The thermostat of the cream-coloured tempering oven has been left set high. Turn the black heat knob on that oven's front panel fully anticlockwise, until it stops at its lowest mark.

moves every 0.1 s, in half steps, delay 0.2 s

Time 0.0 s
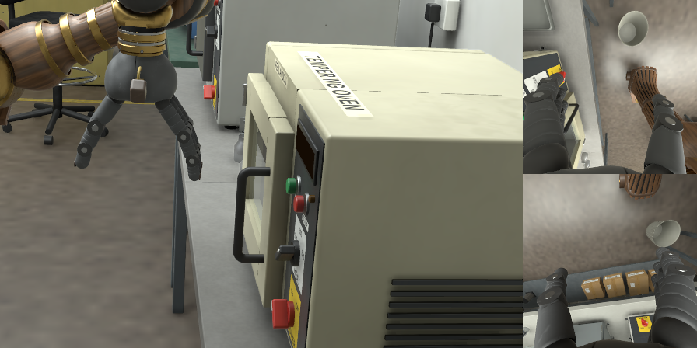C520 R242607513500600500600500501126t500425645i523574647m500574647r477574647e225520592 L467598523500600500400500499126t500576645i523426647m500426647r477426647e474555607

hold
R500494500 L500494500
R500482500e500482500 L500482500e500482500
R500466500e498466501 L501466502e502468499
R499452503e501456502 L501452502e498454501
R499448503e503456503 L498448501e494446500
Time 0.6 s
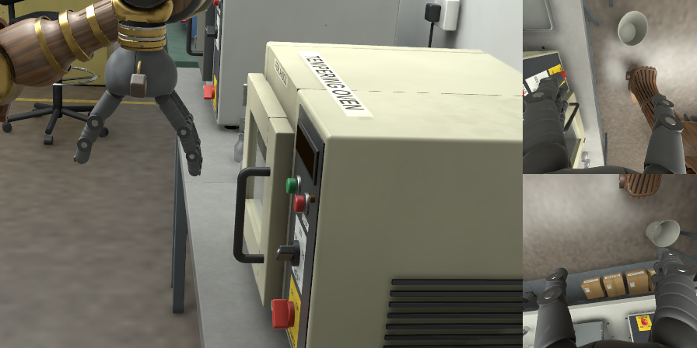C520 R242604513500600500600500501126t500425645i523574647m500574647r477574647e225518592 L467595523500600500400500499126t500576645i523426647m500426647r477426647e473553607

R501452502e503456501 L498452501e496452501
R500458500e500458500 L500456500e500458500
R500460500e500458500 L500460500e502460499
R500464500e497460499 L500464500e504466499
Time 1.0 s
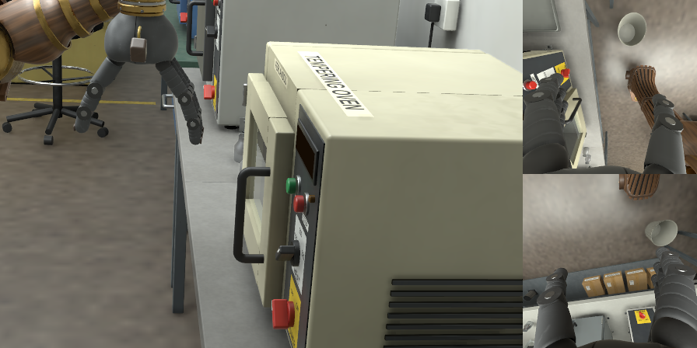C520 R242594513500600500600500501126t500425645i523574647m500574647r477574647e226509593 L467584523500600500400500499126t500576645i523426647m500426647r477426647e472542607

R500474500e494466496 L501474502e508478499
hold
L500498500
hold
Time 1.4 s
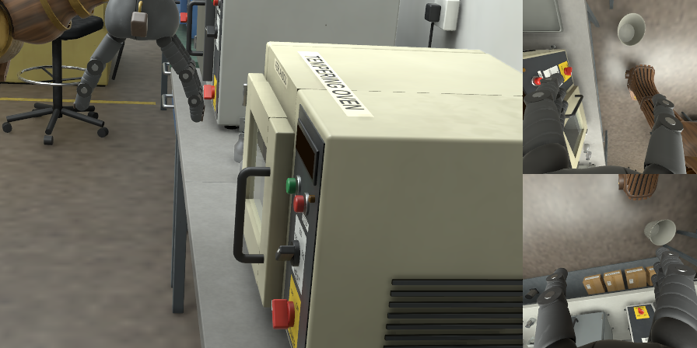C520 R242587513500600500600500501126t500425645i523574647m500574647r477574647e225500592 L467578523500600500400500499126t500576645i523426647m500426647r477426647e473535607

hold
hold
L501502502499500498500t500494500i500506500m500506500r500506500
L503506501500498494500t500488500i500512500m500512500r500512500
L504514499498494488500t500488500i500512500m500512500r500512500
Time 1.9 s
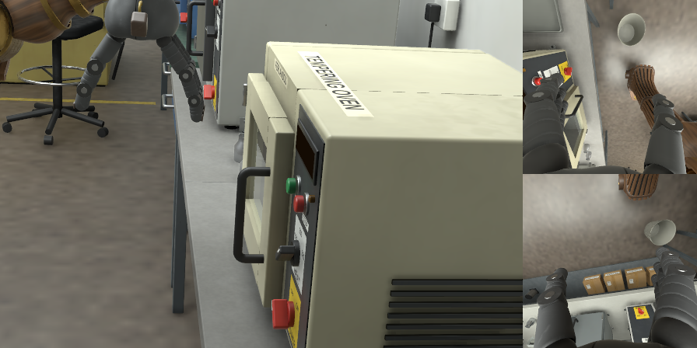C520 R242587513500600500600500501126t500425645i523574647m500574647r477574647e225500592 L467578523500600500400500499126t500576645i523426647m500426647r477426647e473534607

L506522498498492482500t500490500i500511500m500511500r500511500
L509532497498488475500t500493500i500511500m500511500r500511500
L511538496497486472500t500494500i500511500m500511500r500511500
L512540498496486470500t500494500i500511500m500511500r500511500
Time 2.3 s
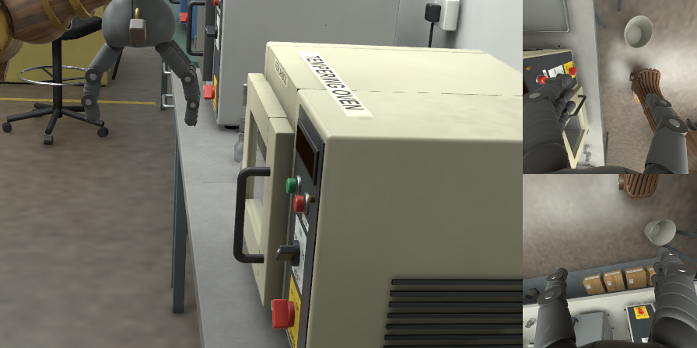C520 R242587513500600500600500501126t500425645i523574647m500574647r477574647e225500592 L468580523507600499400506496109t500565645i523438647m500438647r477438647e474536607

L512542498496486468500t500493500i500511500m500511500r500511500
L513542500496486468500t500492499i500511500m500511500r500511500
L513542500496486468500t500492499i500511500m500511500r500511500
L513542500494488468500t500491500i500505500m500505500r500505500
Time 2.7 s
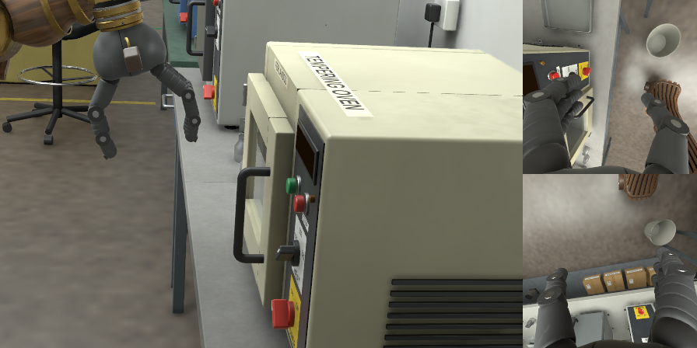C520 R242587513500600500600500501126t500425645i523574647m500574647r477574647e225500592 L471590522531595499406530485088t500557646i523452647m500452647r477452647e476541605

L515544501494488468500t500490500i500505500m500505500r500505500
L516546505494486468500t500490500i500504500m500504500r500504500
L517546507493488466500t500490500
L518546509491488467500t500499500
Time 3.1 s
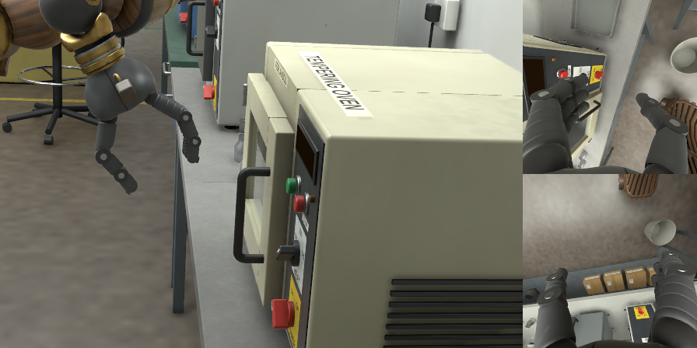C520 R242587513500600500600500501126t500425645i523574647m500574647r477574647e225500592 L474598522550586499416548476072t500550645i523460647m500460647r477460647e478545601

L518546511489488468500t500490499i500507499m500507499r500507499
L519546513490490470500t500499500i500501500m500501500r500501500
L522546514490490470500t500490498i500505499m500505499r500505499
L525546517489490468500t500499500i500497500m500497500r500497500
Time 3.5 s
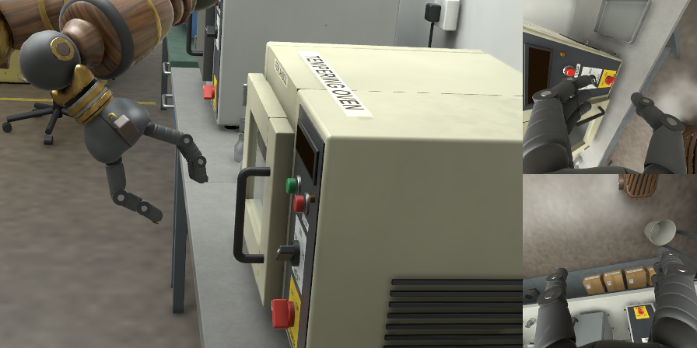C520 R242587513500600500600500501126t500425645i523574647m500574647r477574647e225500592 L479609524572569500436567463059t500541645i523465647m500465647r477465647e478548596

L525546519489490468500
L526548521487492468500
L529546524487494468500
L532546527485494469500
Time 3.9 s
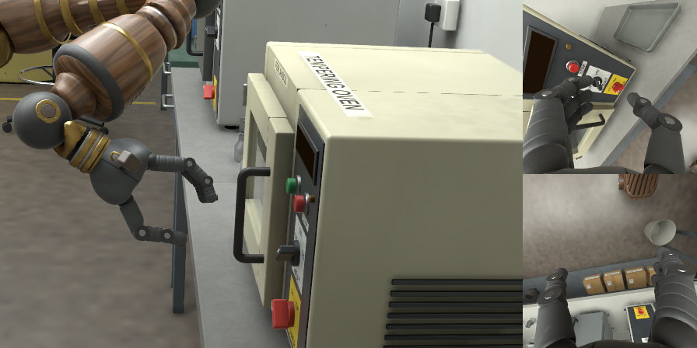C520 R242587513500600500600500501126t500425645i523574647m500574647r477574647e225500592 L484618527585553501454576454051t500536644i523467646m500467646r477467646e477549588

L533546529485496469500
L534544531486496471500
L531540530487498473500
L527532525489498479500
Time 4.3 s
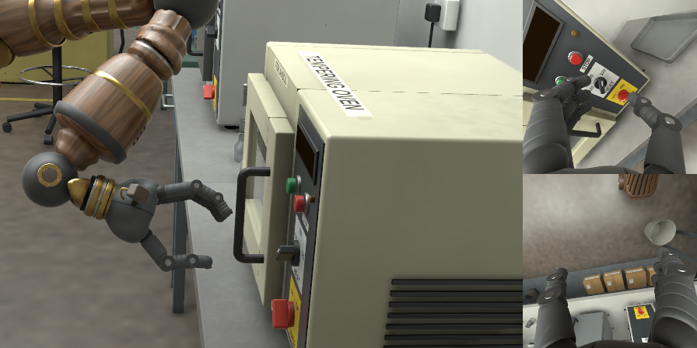C520 R242587513500600500600500501126t500425645i523574647m500574647r477574647e225500592 L492629533596528501478579443055t500537645i523464646m500464646r477464646e476553578

L522524520491498484500
L513514515494500489500
L508506510498500494500
L504502505
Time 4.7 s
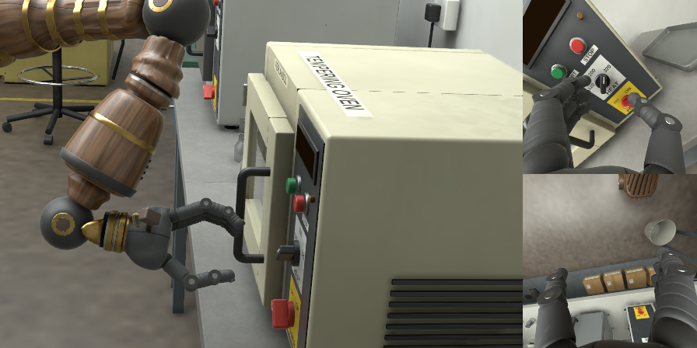C520 R242587513500600500600500501126t500425645i523574647m500574647r477574647e225500592 L497636538599513501491577437055t500537645i523464646m500464646r477464646e473557569

hold
hold
hold
L507500502499498498500t500495500i500505500m500505500r500505500
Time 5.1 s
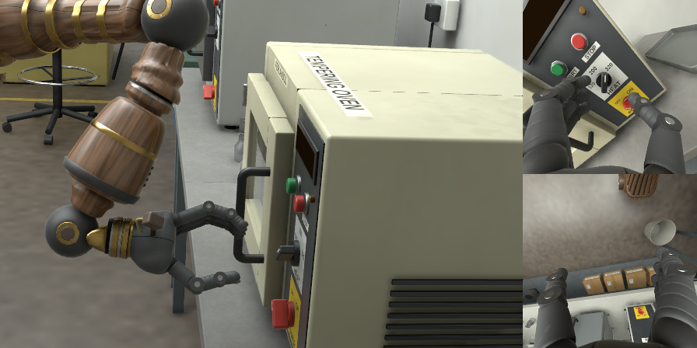C520 R242587513500600500600500501126t500425645i523574647m500574647r477574647e225500592 L499637539600509501494576435055t500537645i523464646m500464646r477464646e473558568

L516500505501494496500
L535500509502490493500t500495500
L548502511501486491500t500495500i500505500m500505500r500505500
L552502510501488491500t500495500i500505500m500505500r500505500
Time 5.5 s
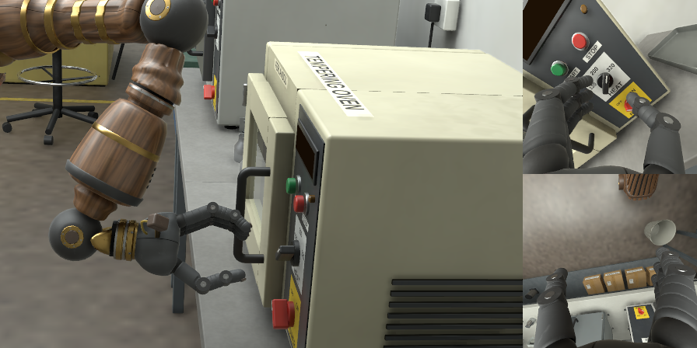C520 R242587513500600500600500501126t500425645i523574647m500574647r477574647e225500592 L501637540600506504498576436048t500534645i523468646m500468646r477468646e473559568

L546500506500492494500t500495500i500505500m500505500r500505500
L536500507501496496500t500495500i500505500m500505500r500505500
L527498506t500495500i500505500m500505500r500505500
L516498503t500495500i500505500m500505500r500505500
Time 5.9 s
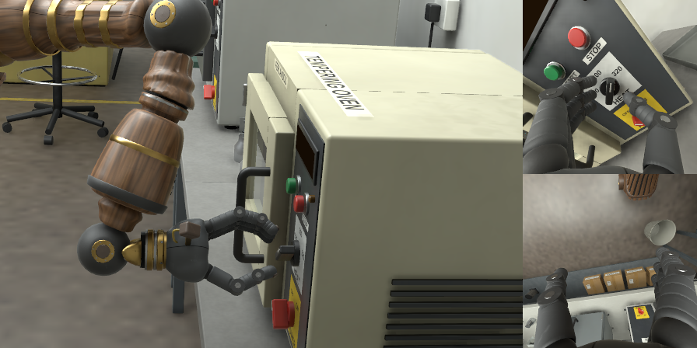C520 R242587513500600500600500501126t500425645i523574647m500574647r477574647e225500592 L512637542599500512507577436038t500529645i523473646m500473646r477473646e474561569

L509500501t500495500i500505500m500505500r500505500
Lt500495500i500505500m500505500r500505500
Lt500495500i500505500m500505500r500505500
L500498500t500495500i500505500m500505500r500505500
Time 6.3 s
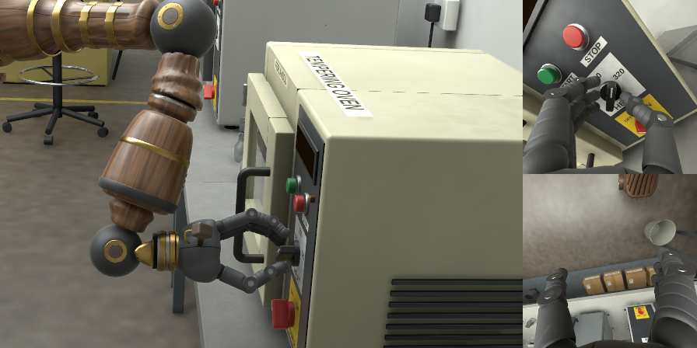C520 R242587513500600500600500501126t500425645i523574647m500574647r477574647e225500592 L515637542599500512508577436029t500524645i523478646m500478646r477478646e476563573

Lt500495500i500505500m500505500r500505500
Lt500495500i500505500m500505500r500505500
Lt500495500i500505500m500505500r500505500
Lt500495500i500505500m500505500r500505500
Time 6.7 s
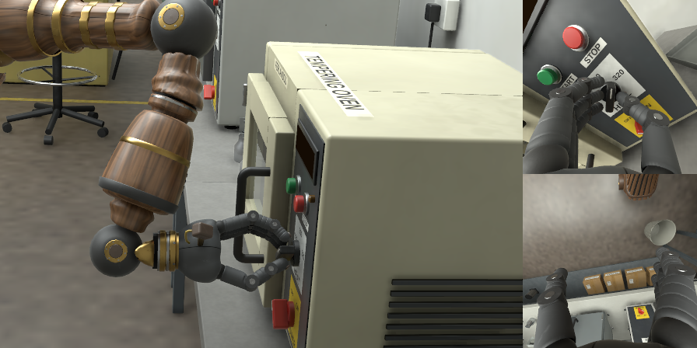C520 R242587513500600500600500501126t500425645i523574647m500574647r477574647e225500592 L515637542599500512507577436017t500518645i523484646m500484646r477484646e476563574

Lt500500499i500505500m500505500r500505500
L500500500498500501500i500505500m500502500r500502500
L501500502494500500500t500501500i500505500m500500499r500500499
L501500502487500498500t500495498i500502499m500503498r500503498
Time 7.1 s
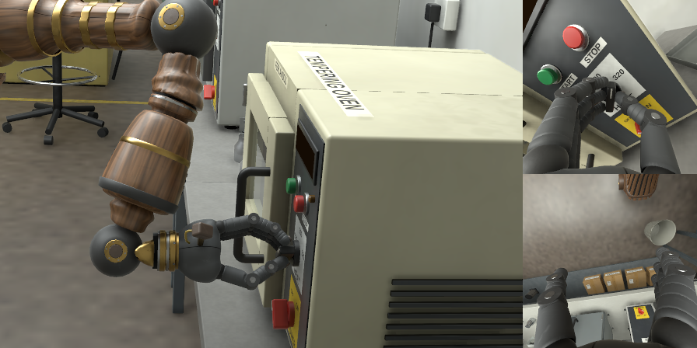C520 R242587513500600500600500501126t500425645i523574647m500574647r477574647e225500592 L515637542599500512508577436011t500516645i523489647m500488647r477488647e476563574

L500500500472500497500t500484494i500505497m500508497r500509497
L500500500456500496500t500479491i500507496m500511496r500511496
L501500502445500493500t500480491r500513495
L499500503438500491500t500479490i500508496m500512495r500515494
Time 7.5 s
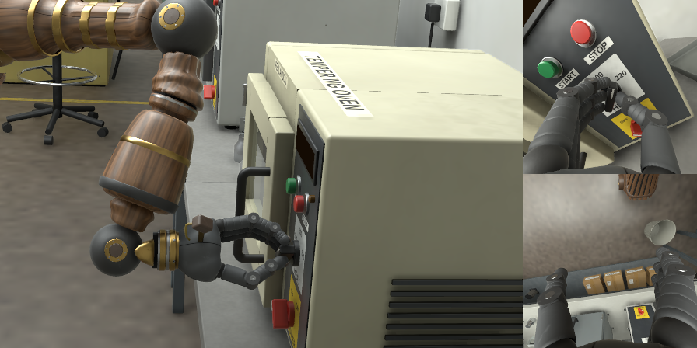C520 R242587513500600500600500501126t500425645i523574647m500574647r477574647e225500592 L515637542599500512509566425009t500515645i523492646m500489646r477487647e476563574

L499500503436500492500t500477488i500510495m500514494r500517493
L499500503434500492500t500476487
L499500503434500492500m500515494
L498500501437500494500
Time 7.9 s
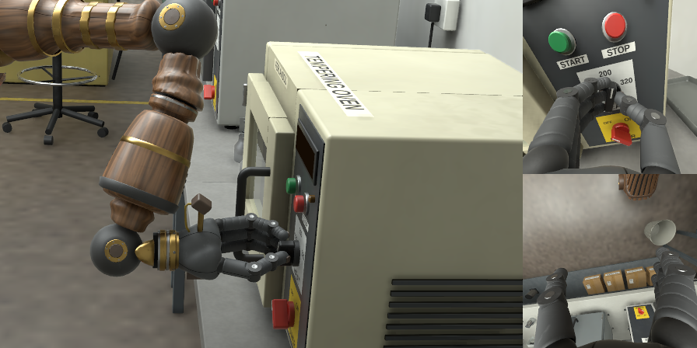C520 R242587513500600500600500501126t500425645i523574647m500574647r477574647e225500592 L515637543599500512511531406008t500514644i523492646m500489646r477488647e476563574

L498500501437500494500
L500502500434500492500
L500502500434500491500
L500502500436502492500
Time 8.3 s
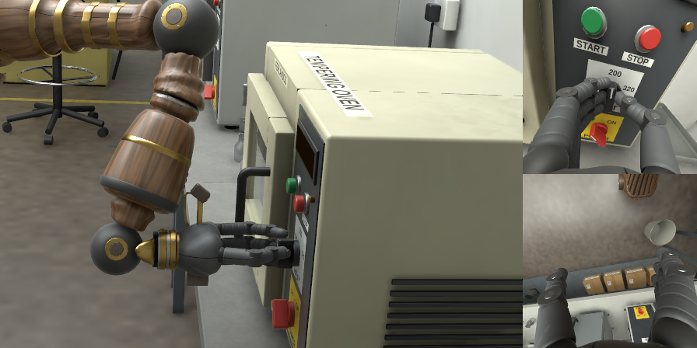C520 R242587513500600500600500501126t500425645i523574647m500574647r477574647e225500592 L515637543599500512512477403007t500514644i523492645m500489646r477488647e477563576

L499502498436502492500
L499502498436500492500
L499502498436500492500
L499500498437500494500
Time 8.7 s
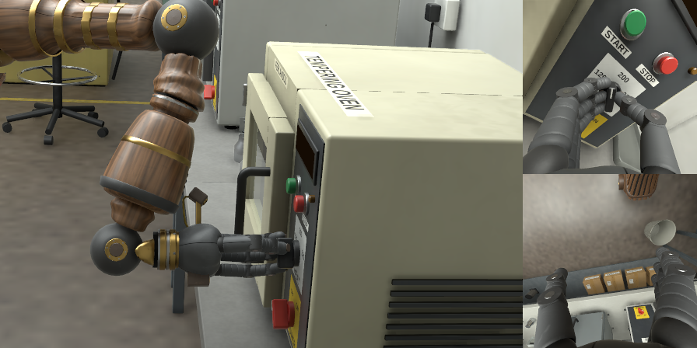C520 R242587513500600500600500501126t500425645i523574647m500574647r477574647e225500592 L515637544599500512509434425007t500514644i523492645m500489646r477488647e477564576

L499500498443500494500
L499500496449500494500
L499500496460502494500
L499500496471502495500
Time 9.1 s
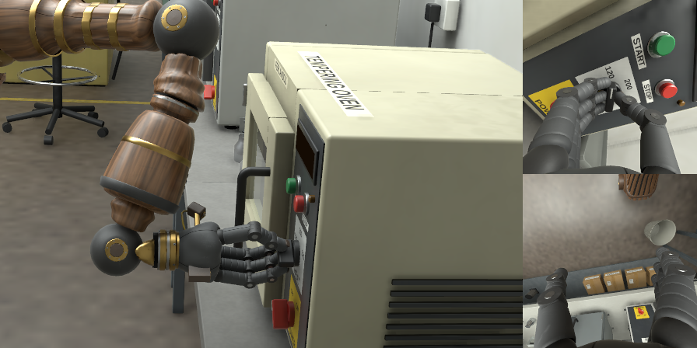C520 R242587513500600500600500501126t500425645i523574647m500574647r477574647e225500592 L515638544599501512505408461007t500514644i523492646m500489646r477488647e477564576

L499498496480500496500
L501498496489500497500i500508497r500518493
hold
Lr500520492
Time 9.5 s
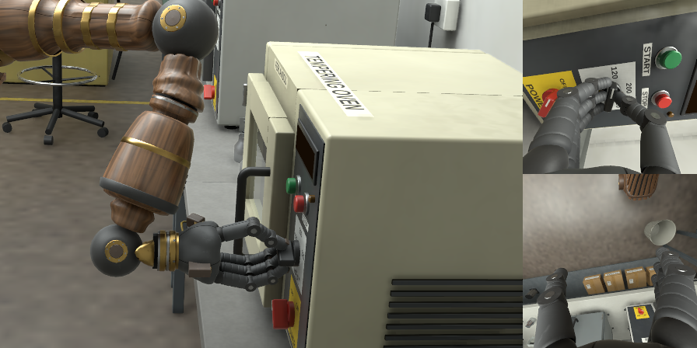C520 R242587513500600500600500501126t500425645i523574647m500574647r477574647e225500592 L515638544599500512503402479007t500514644i523493645m500489646r477486647e477563575

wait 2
L499498496t500488495i500503499m500508497r500510496
Lt500499500i500501500m500501500r500501500
L494498496497500499500t500501500i500499500m500499500r500499500
L490498495t500502500i500497500m500497500r500497500
L479498494t500503499i500496499m500496499r500497499
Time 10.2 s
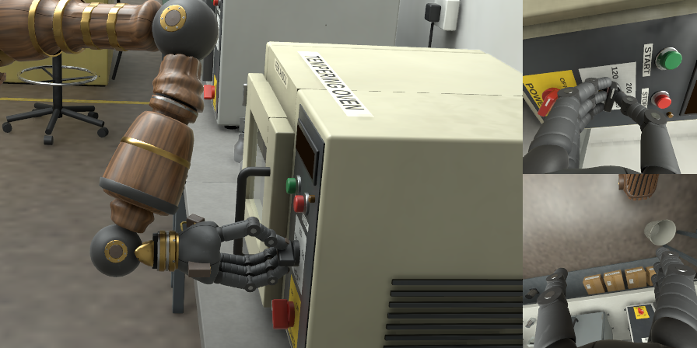C520 R242587513500600500600500501126t500425645i523574647m500574647r477574647e225500592 L515638544599500512503402480010t500516645i523493646m500489647r477485648e477563575

L466498494t500508499i500489499m500491499r500492499
L452498495t500517500i500482501m500483500r500486499
L443498494t500522500i500475501m500478500r500481499
L437498494t500517500i500479501r500484499
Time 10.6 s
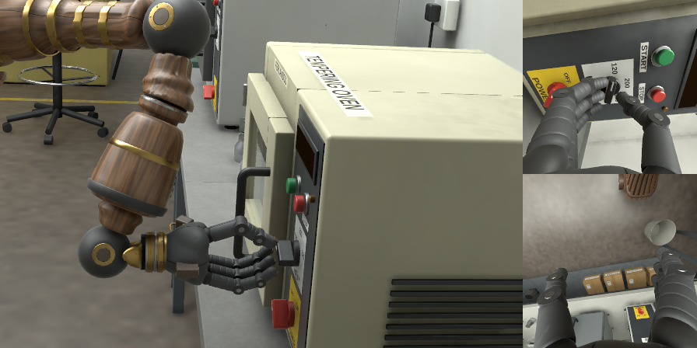C520 R242587513500600500600500501126t500425645i523574647m500574647r477574647e225500592 L510638543599500512502402481020t500520644i523486645m500483646r477480647e474561568

L437500494m500489500r500490500
L443500494
L456498494t500502500
L472496497
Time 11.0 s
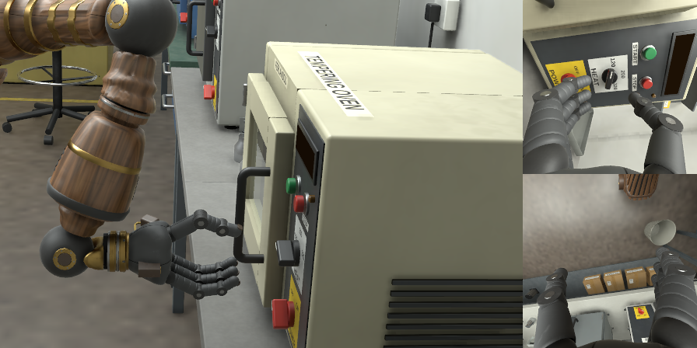C520 R242587513500600500600500501126t500425645i523574647m500574647r477574647e225500592 L496638541599500511502402481057t500538645i523464646m500463646r477463646e463557552

L485498501
L494500502
hold
hold
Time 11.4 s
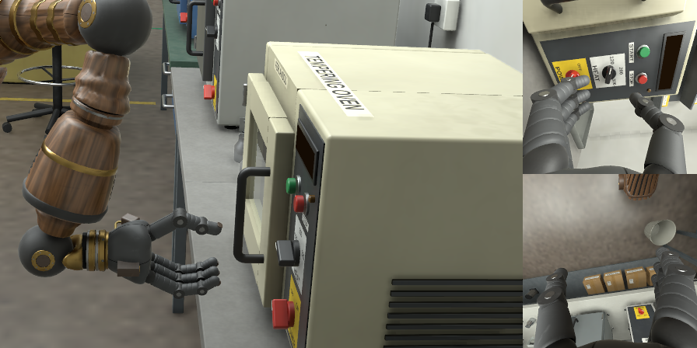C520 R242587513500600500600500501126t500425645i523574647m500574647r477574647e225500592 L490638541599500512502402481059t500539645i523462646m500462646r477462647e455556544

hold
hold
hold
hold
hold
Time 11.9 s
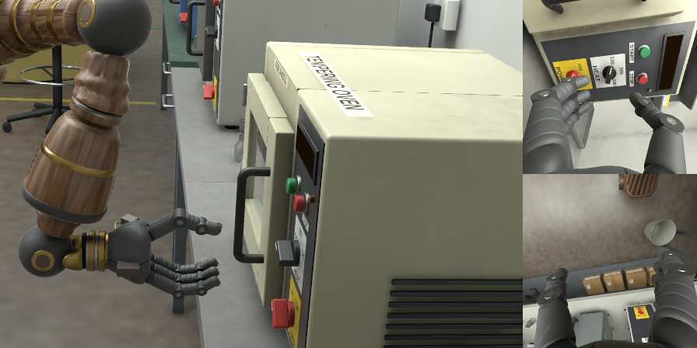C520 R242587513500600500600500501126t500425645i523574647m500574647r477574647e225500592 L490638541599500512502402481059t500539645i523462646m500462646r477462647e455556543

hold
hold
hold
hold
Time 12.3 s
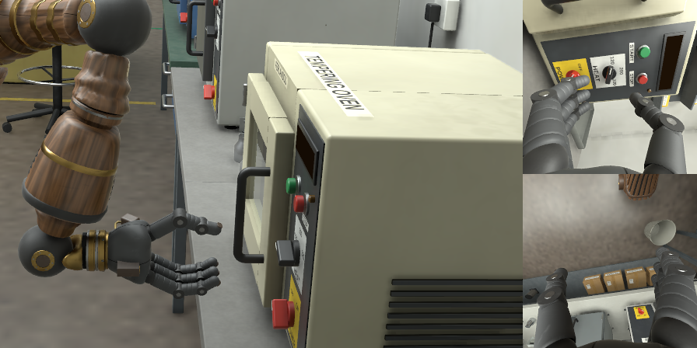C520 R242587513500600500600500501126t500425645i523574647m500574647r477574647e225500592 L490638541599500512502402481059t500539645i523462646m500462646r477462647e455556543

hold
hold
hold
hold
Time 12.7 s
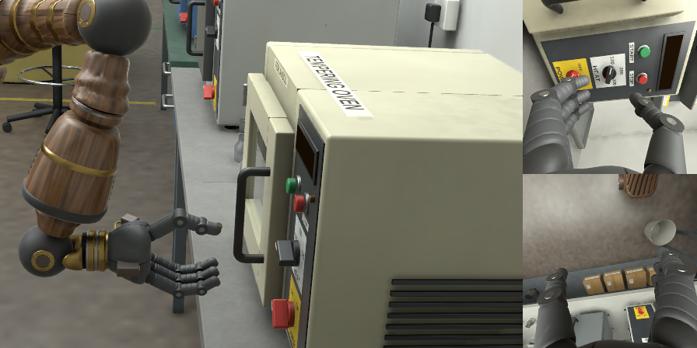C520 R242587513500600500600500501126t500425645i523574647m500574647r477574647e225500592 L490638541599500512502402481059t500539645i523462646m500462646r477462647e455556543

done
